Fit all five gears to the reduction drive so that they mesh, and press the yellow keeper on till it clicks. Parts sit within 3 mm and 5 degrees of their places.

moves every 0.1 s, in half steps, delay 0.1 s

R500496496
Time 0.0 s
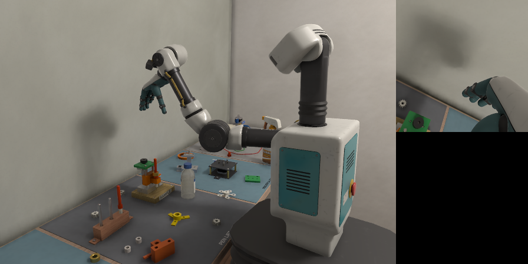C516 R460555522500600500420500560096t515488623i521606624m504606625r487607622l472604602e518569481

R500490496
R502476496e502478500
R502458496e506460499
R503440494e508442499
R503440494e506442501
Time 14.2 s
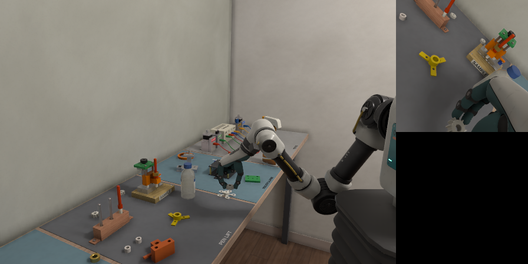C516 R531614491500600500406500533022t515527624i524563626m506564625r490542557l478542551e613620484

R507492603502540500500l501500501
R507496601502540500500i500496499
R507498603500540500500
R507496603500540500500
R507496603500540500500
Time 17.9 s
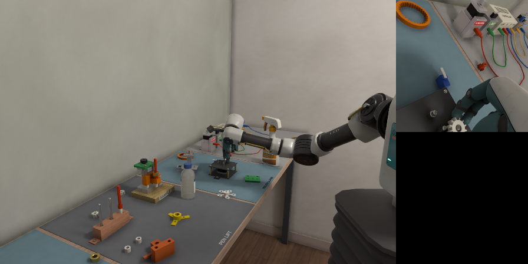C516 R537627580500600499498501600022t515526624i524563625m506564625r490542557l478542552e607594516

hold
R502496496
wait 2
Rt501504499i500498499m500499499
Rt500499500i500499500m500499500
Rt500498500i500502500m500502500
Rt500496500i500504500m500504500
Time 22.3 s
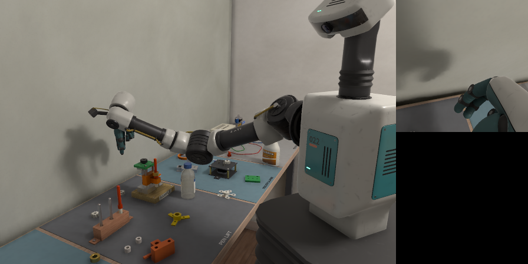C516 R425594522500600500471500596039t515520624i524573626m506574625r490540566l479539560e506581489

hold
hold
hold
hold
hold
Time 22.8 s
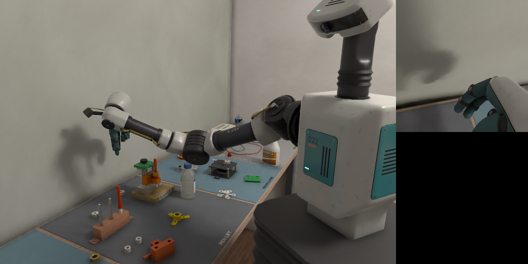C516 R423594520500600500470500595039t515520624i524573626m506574625r490540566l479539560e503581487

hold
hold
hold
R498530502500504498500
R490568505502508496500
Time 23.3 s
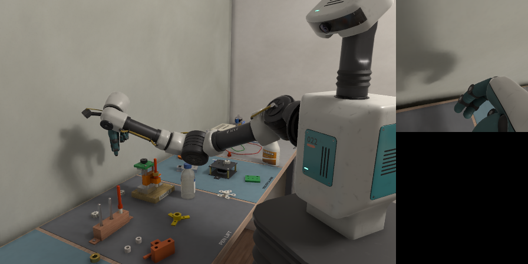C516 R422594520500600500470500595039t515520624i524573626m506574625r490540566l479539560e503581487

R491602507503512492500
R501608510503514492500
R511612509503514492500
R515608509503514494500
R515588509502510496500
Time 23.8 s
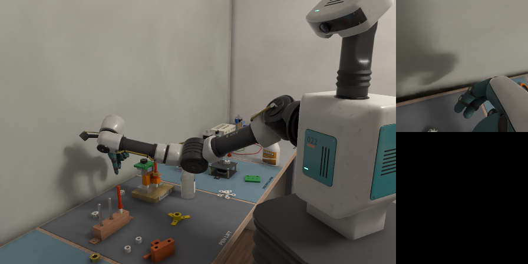C516 R421617522506600501479500598039t515520624i524573626m506574625r490540566l479539560e502587480

R513568507500508496500
R510538503
hold
hold
hold
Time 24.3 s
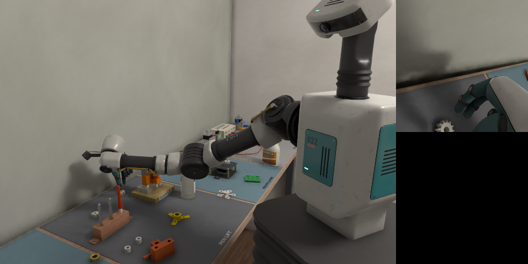C516 R423633524509600501485500599039t515520624i524573626m506574625r490540566l479539560e502590477

hold
hold
hold
R504494500
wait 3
R502512498
R502528496502502500500
R502536496
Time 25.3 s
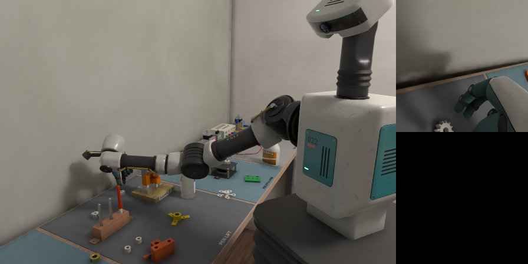C516 R423633524509600501485500599039t515520624i524573626m506574625r490540566l479539560e502589477

R504530496
R504516498
hold
hold
hold
